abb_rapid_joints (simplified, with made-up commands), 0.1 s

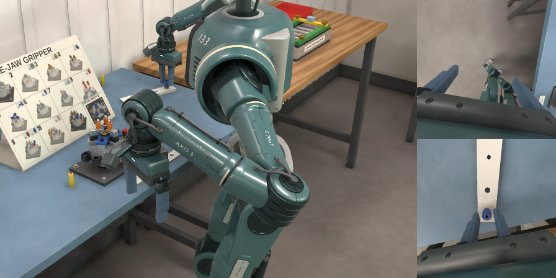R joints 84 99 -116 82 -84 59 -71, 253 -641 40, 0 0 -100, 79 -61 0, 29. L joints -44 66 65 135 91 -115 61, 232 420 238, -1 -1 -100, 58 -82 0, 110. Torso joints 482. Base. Camera 128 1432 945, -2 -87 -48, -100 0 3
T_ROB_R: MoveAbsJ [83.6,99.5,-115.5,82.4,-84.2,58.6,-71.3], v10, fine, tool0;
T_ROB_R: g_MoveTo 28.7;
T_ROB_L: MoveAbsJ [-44.4,65.7,64.9,135.4,90.7,-114.9,60.7], v10, fine, tool0;
T_ROB_L: g_MoveTo 110.0;
Set_torso [481.7];
Set_base [0.0,0.0,0.0];

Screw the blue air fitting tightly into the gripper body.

T_ROB_R: MoveAbsJ [83.7,99.7,-115.4,82.5,-84.1,58.6,-71.4], v10, fine, tool0;
Set_base [-0.1,0.1,0.0];
